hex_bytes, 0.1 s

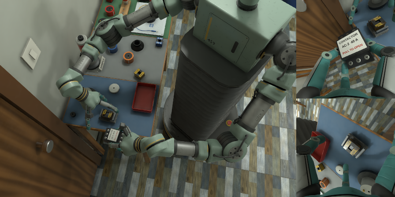R -235 1064 419, 48 87 -12, -84 50 22, 142, tips 0 -64 147, 96 56 128, -56 33 146. L -183 1015 253, -76 61 20, 26 0 97, 32, tips 0 57 146, 4 -6 146, -5 -6 146. Base. Camera 1146, -3 91 41, 100 3 0

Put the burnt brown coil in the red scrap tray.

80980C84F80280580D3CE8008338007B37D380D82B7E3800800800800800800800AC7800800800800800800800800800800800800
